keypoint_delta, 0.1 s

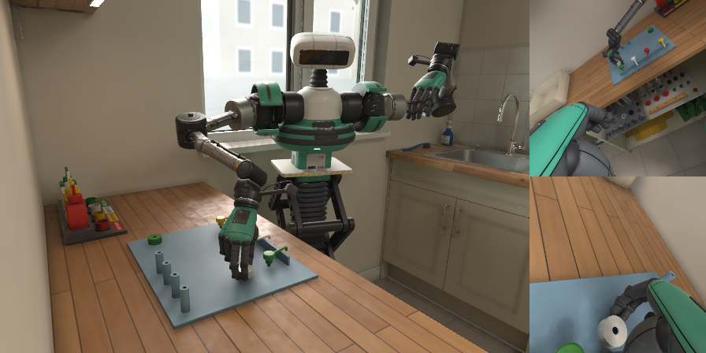R -43 413 733, 0 100 0, -26 0 -97, 42, tips 15 18 125, 24 75 125, 7 76 125, -10 40 66, -21 39 60. L 491 101 1144, 0 100 0, 75 0 66, 96, tips 15 12 123, 21 -106 124, 4 -106 125, -13 -107 122, -28 -104 102. Base. Camera 438, 0 26 97, 100 0 0

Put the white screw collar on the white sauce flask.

R499499500494500477506500525t500508499i500493500m500493500r500500500l501501500 B500500500
